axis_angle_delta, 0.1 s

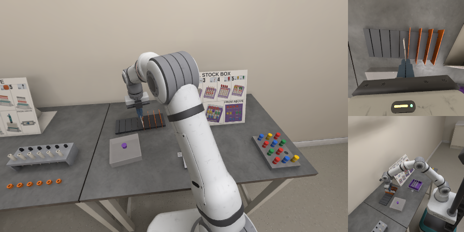R 611 245 900, 0 0 -100, 24 -97 0, 0. Base. Camera 6 140 1439, 73 -9 -68, -12 -99 0

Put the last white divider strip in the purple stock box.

position: -3.0 -3.5 0.2; rotation: 0.00 0.00 1.00 9.0
